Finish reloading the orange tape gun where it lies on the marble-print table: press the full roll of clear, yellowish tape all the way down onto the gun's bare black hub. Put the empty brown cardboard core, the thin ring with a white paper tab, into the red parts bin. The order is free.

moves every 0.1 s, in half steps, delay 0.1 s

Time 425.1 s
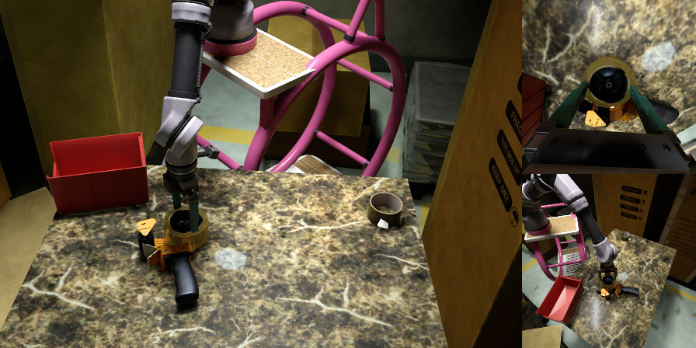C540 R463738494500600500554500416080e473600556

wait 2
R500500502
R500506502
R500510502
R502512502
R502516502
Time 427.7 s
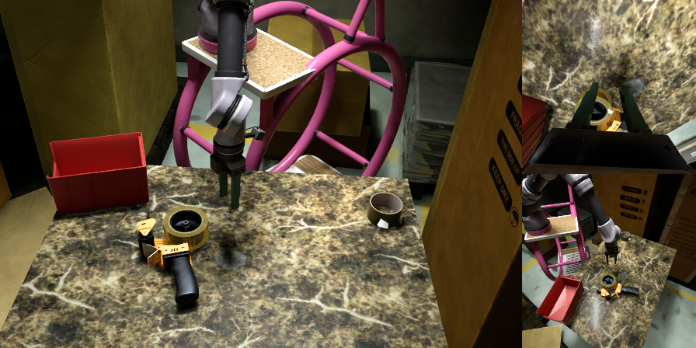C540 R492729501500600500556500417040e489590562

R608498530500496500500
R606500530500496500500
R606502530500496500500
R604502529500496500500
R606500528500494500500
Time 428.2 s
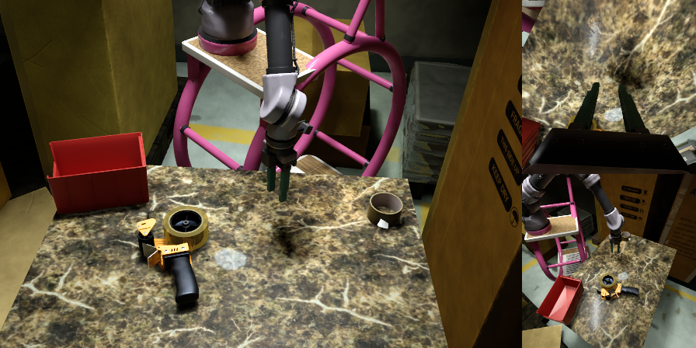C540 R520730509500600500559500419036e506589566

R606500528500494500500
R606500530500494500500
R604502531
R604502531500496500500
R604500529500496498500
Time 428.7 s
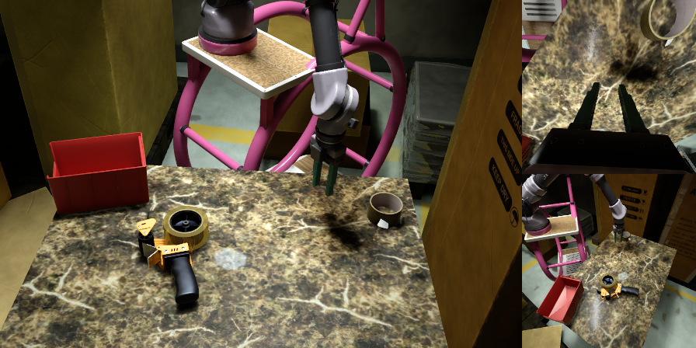C540 R548731516499600500563500422036e524591572

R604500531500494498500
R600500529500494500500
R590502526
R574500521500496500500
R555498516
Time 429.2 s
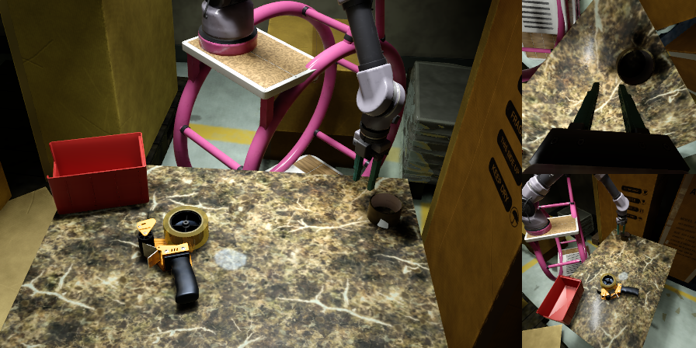C540 R574732523499600500566501425036e539596578

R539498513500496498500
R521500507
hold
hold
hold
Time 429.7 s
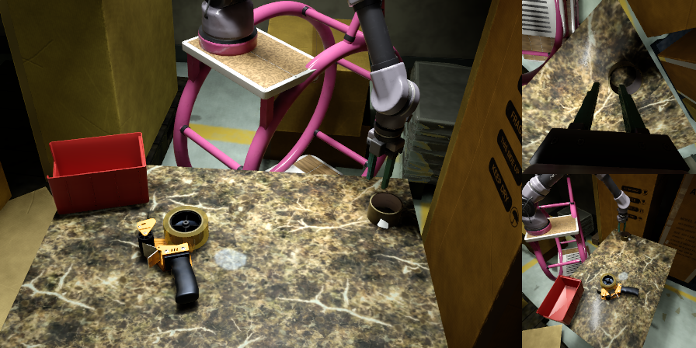C540 R581732524500600500568500427036e543598580

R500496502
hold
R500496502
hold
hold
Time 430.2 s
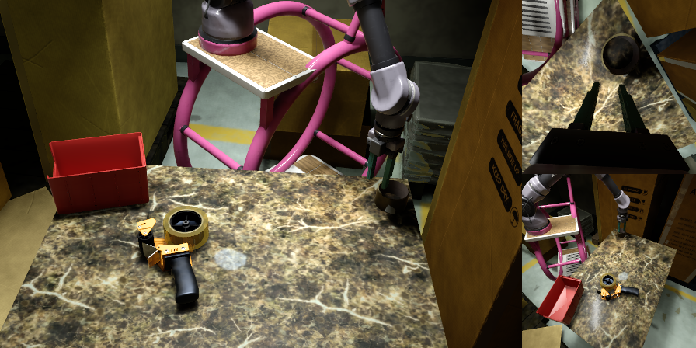C540 R581732524500600500568500427036e543598580

hold
R507502518
R517506535
R524508548
R524508552
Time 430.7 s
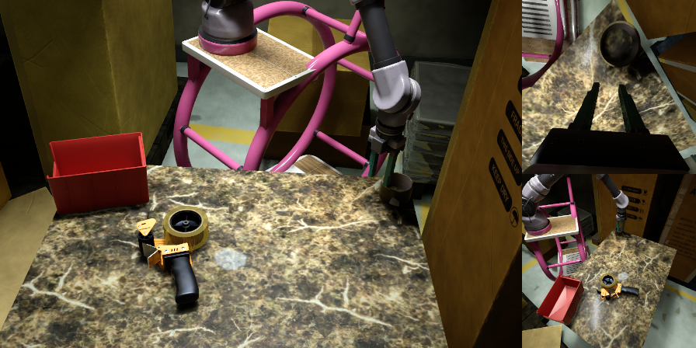C540 R584733529500600500568500426036e544598581

R526510554
R526514552
R519530539
R512542525
R505544512
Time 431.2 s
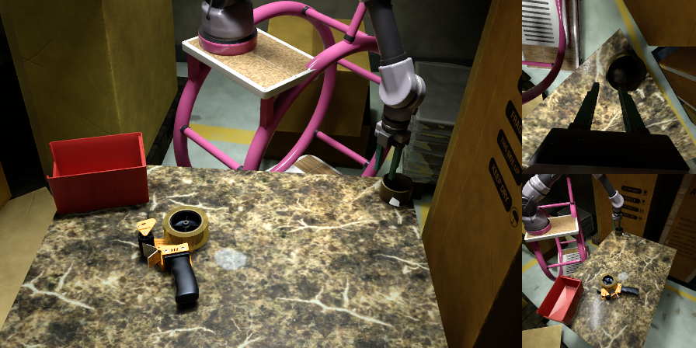C540 R589739540500600500568500426036e550598587

R502536506
R498526502
R500514502
R500506502
hold
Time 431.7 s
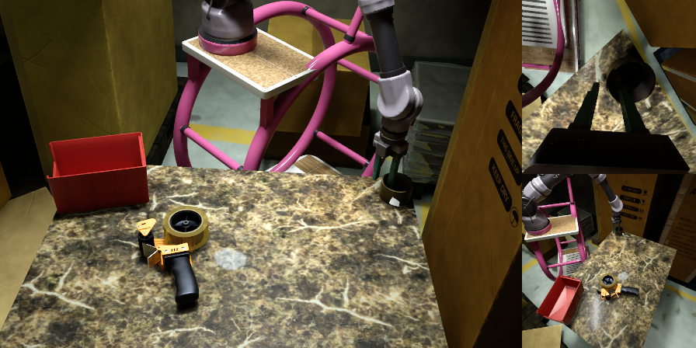C540 R590746541500600500568500426036e553604585

hold
R500496500498500500464
hold
hold
hold
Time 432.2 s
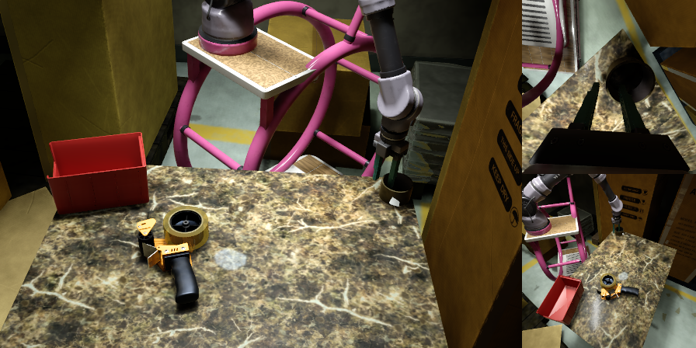C540 R590746541500600499568499427036e553604585

hold
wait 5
R498500502
hold
hold
R498476502
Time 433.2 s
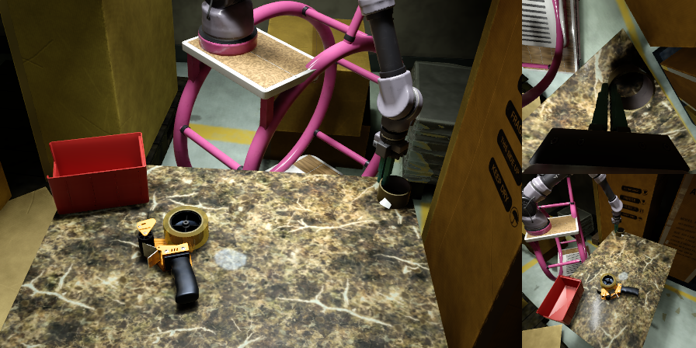C540 R590746541500600499568499427003e553604585

R498452502
R498426502
R492414503
R468410500500498500500
R438420500502496502500
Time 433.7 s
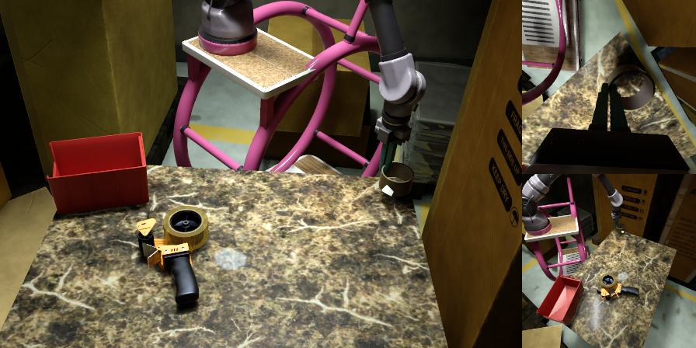C540 R589733541500600499568499427003e549594589

R410444500502494502500
R394468504500494500500
R386482502500494500500
R386484502500494500500
R386486500500494502500
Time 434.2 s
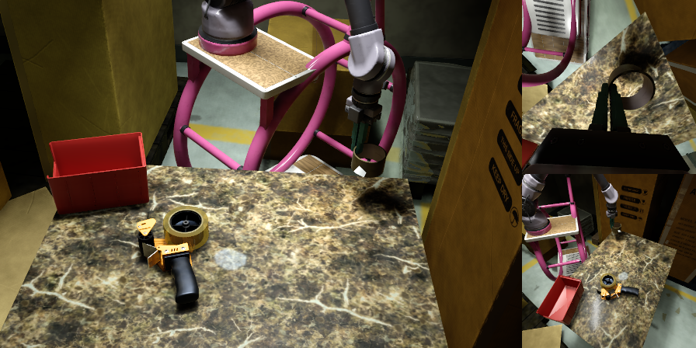C540 R566720541500600500571499430003e533579590

R386486502500494502500
R388486502500494500500
R388484502500494500500
R388484502500494500500
R388486500500494502500
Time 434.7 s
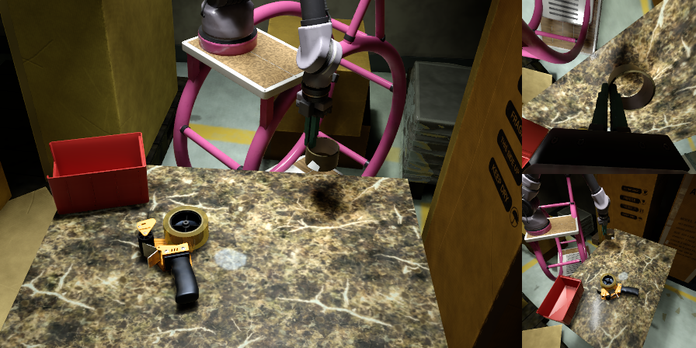C540 R536717542500600499575499434003e515570589

R386486500500496502500
R386486502500494500500
R388484502500494500500
R388484502500494502500
R388484502500494502500
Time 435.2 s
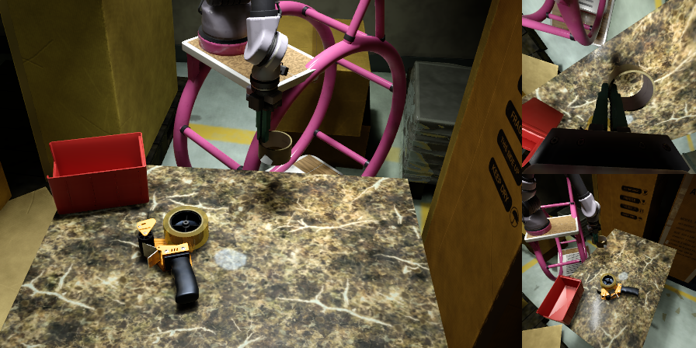C540 R505713542501600499579499438003e495565589

R388486500500494500500
R386486500500496500500
R388486502500496500500
R388486502500494502500
R388488500500494502500
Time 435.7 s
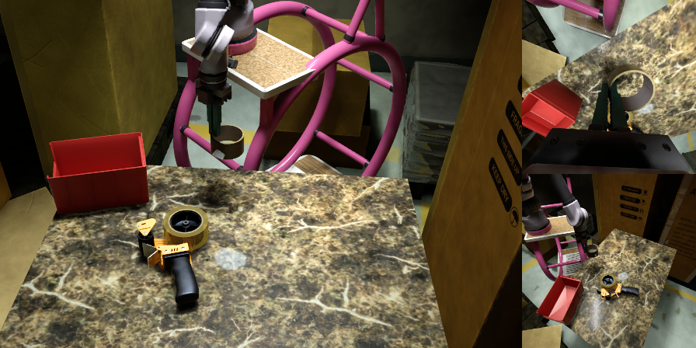C540 R475710542501600499582499442003e477562592

R388490500500494500500
R386494500500494500500
R388498502500494502500
R388500500500494502500
R388500500500494500500
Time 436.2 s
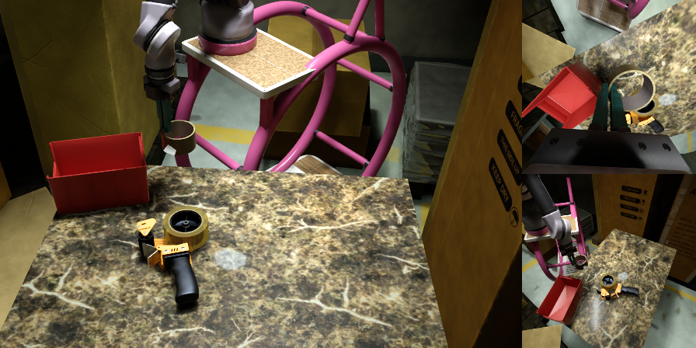C540 R445708542500600500585500447003e460563594

R388500500500494500500
R390500502500494502500
R396500501500496502500
R410500500500496500500
R426500499498494500500
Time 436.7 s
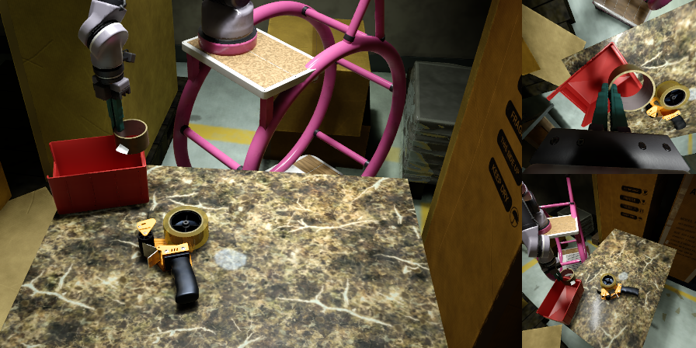C540 R415709542500600500587500451003e444568594

R448498500
R464498501
R484498501
hold
hold
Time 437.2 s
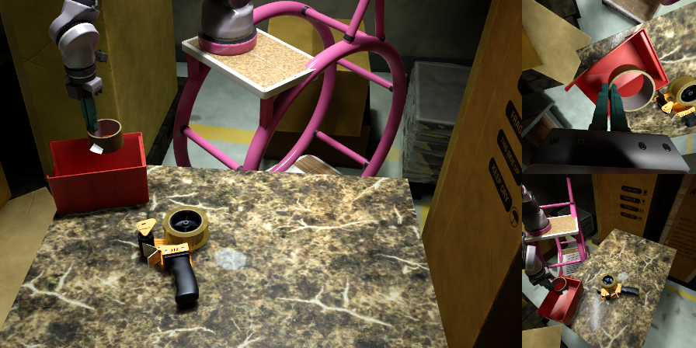C540 R402709542500600499589499454003e436572595

R502498500
R502500500
R504516498
R508534493
R506554494
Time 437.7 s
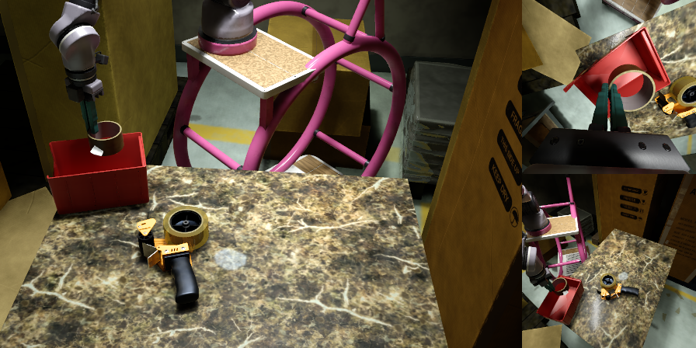C540 R402712542500600499589500454003e436572594

R504568498
R502576500
R502576500
R502576500
R502572502
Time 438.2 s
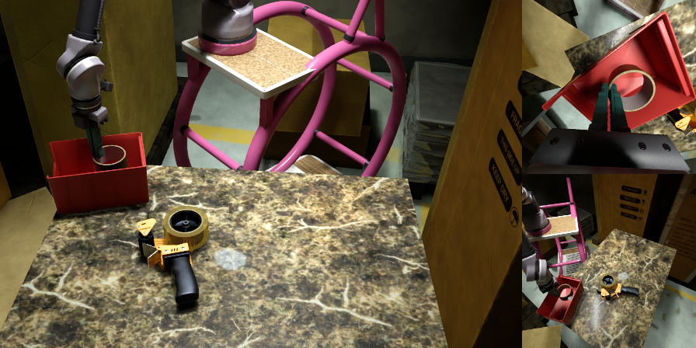C540 R402731541500600500589500454003e430583585

R502560502
R502546502
R500530500
R500518500500500500515
hold
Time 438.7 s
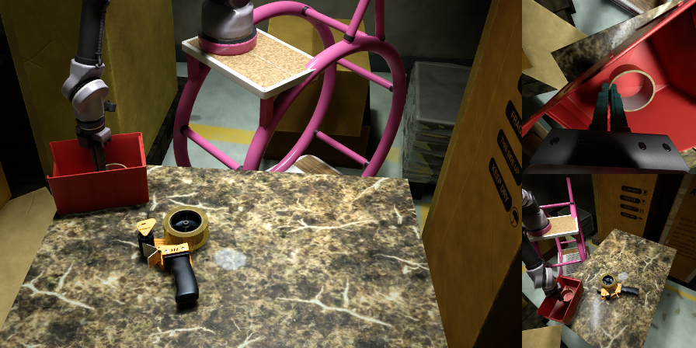C540 R402745541500600499589500454003e426594579

R502500502
hold
hold
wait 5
R504498500
hold
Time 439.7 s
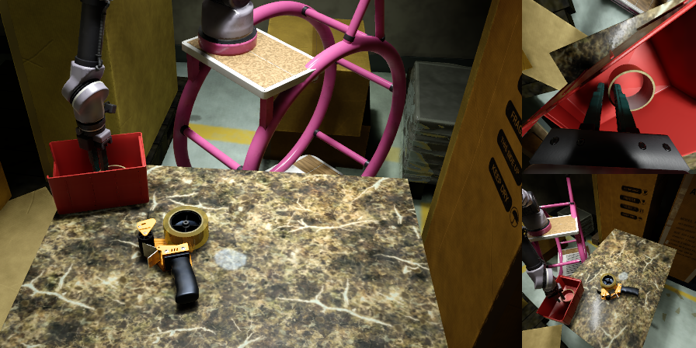C540 R402745541500600500589499454018e425595578

hold
hold
R502478502
R502458502
R502440500
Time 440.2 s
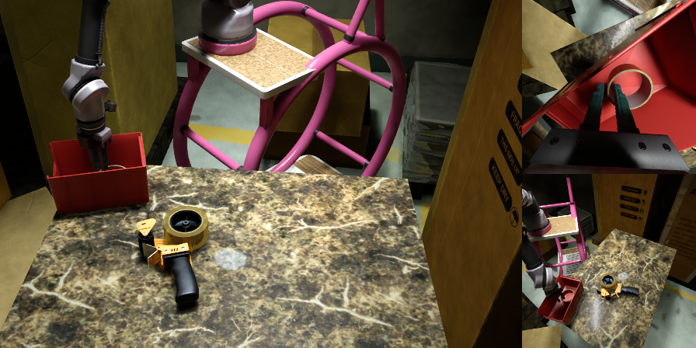C540 R403743541500600499589499454018e426594579

R500430500
R500418500
R502412502500500500540
R504408502500500500540
R502410500502500500540
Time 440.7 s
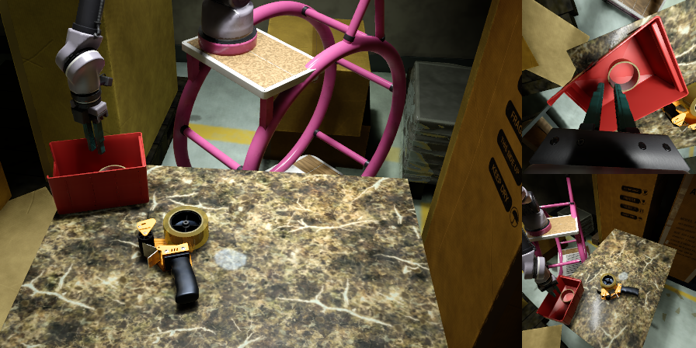C540 R403723541500600499589500454018e432581587

R502416500502500500540
R502426500500500500540
R502440502500500500531
R502456502
R502474500
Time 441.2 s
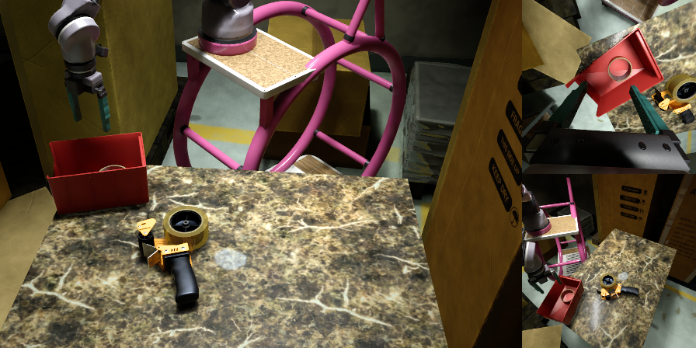C540 R403704541500600500589500454080e438570596

hold
hold
hold
hold
hold
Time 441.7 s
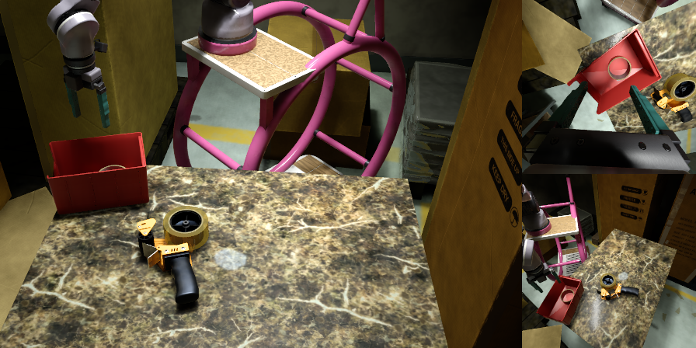C540 R403702541500600500589500454080e440568598

hold
hold
hold
hold
hold
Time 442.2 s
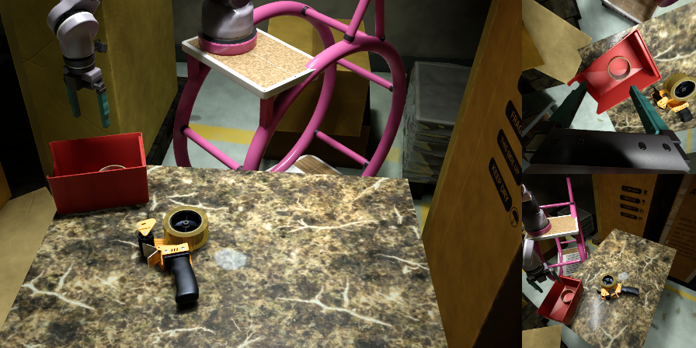C540 R403702541500600500589500454080e440568598

done
